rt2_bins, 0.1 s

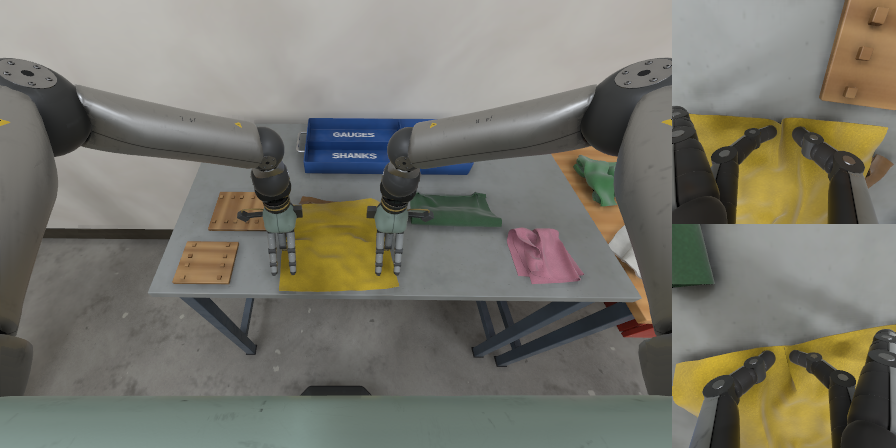R 540 -130 17, 1 0 -100, -100 3 -1, 15, tips 0 -19 144, 23 98 133, 0 14 145, -23 102 129. L 542 133 18, 1 1 -100, 100 5 1, 17, tips 0 19 144, 23 -102 130, 0 -16 146, -23 -102 129. Base. Head 0 54. Camera 128 0 665, 58 0 -81, 0 -100 0

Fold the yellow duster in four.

0 128 128 128 128 128 128 239 128 131 127 128 126 129 128 123 127 128 124 131 128 128 128 128 128 128 238 128 124 127 128 129 129 128 134 126 128 130 130 128 128 128 128 128
